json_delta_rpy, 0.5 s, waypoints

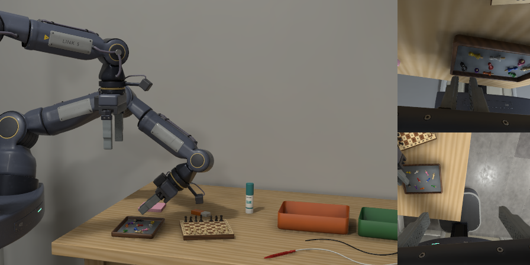R 436 -92 1088, 0 0 -100, 0 -100 0, 110. L 471 133 846, -75 -2 -66, 3 -100 0, 16. Camera 787 -1585 1347, -9 98 -15, 100 9 0

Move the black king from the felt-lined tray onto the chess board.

{"right": {"position": {"x": 0.1, "y": 0.1, "z": 0.0}, "rotation": {"roll": 0.0, "pitch": -0.1, "yaw": 0.0}}, "left": {"position": {"x": -17.2, "y": -2.2, "z": -17.4}, "rotation": {"roll": -0.1, "pitch": -0.1, "yaw": -5.0}}}
